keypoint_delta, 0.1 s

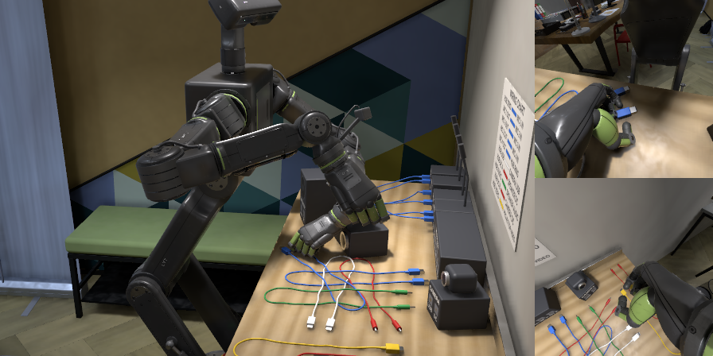R 215 506 1142, 39 83 39, 41 23 -88, 5, tips 18 32 106, 18 62 107, 7 43 74, -10 41 66, -21 39 59. L 102 798 1560, -20 91 37, 89 1 45, 18, tips 18 -23 106, 17 -70 107, 6 -43 74, -10 -40 66, -21 -39 59. Base. Camera 794, 0 35 94, 100 0 0

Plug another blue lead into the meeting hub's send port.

R500500500502501496499499504t500500500i500501500m500500500r500500500l500500500 L499502501495500497505500501t499496501i500505500m500500500r500500500l500500500
